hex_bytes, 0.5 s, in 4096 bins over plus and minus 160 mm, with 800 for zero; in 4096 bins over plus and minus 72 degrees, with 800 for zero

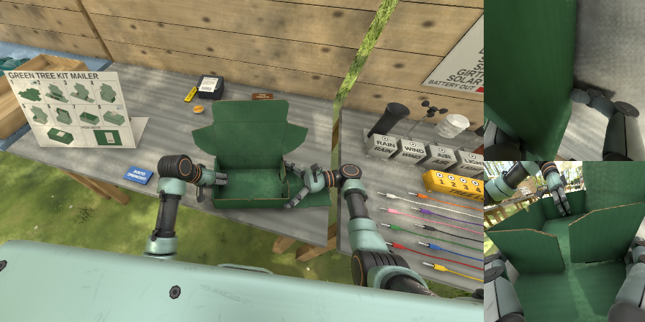R 142 628 320, -98 19 -2, 1 13 99, 126, tips 0 -90 135, 12 95 133, -12 94 134. L -88 652 333, 41 88 23, -91 40 7, 12, tips 0 16 125, 12 -14 130, -12 -12 129. Base. Head 7 56. Camera 661, 0 83 56, 100 0 0

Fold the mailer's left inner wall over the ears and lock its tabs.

8008008008008008000008007EF7F88007F1809800800800805802810800800800FFF8007ED809800800800800800800800800800800800
